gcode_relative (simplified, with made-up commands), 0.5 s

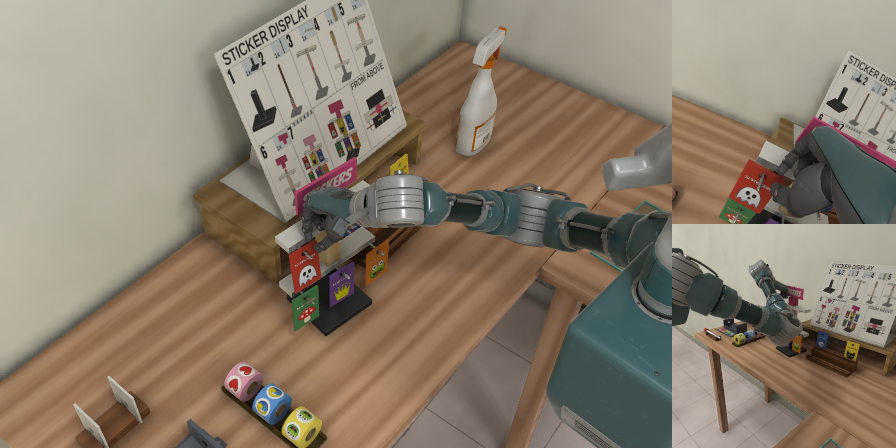R 581 84 268, 22 19 -96, 98 -7 21, 3, tips 15 34 124, 16 60 125, 6 43 74, -10 40 66, -21 40 60. Base. Camera -74 661 1209, 50 -48 -72, -70 -72 -1

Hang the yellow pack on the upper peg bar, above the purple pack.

G91 G1 X-42.4 Y-6.9 Z9.6 A0.3 B-2.2 C0.5 S3.0
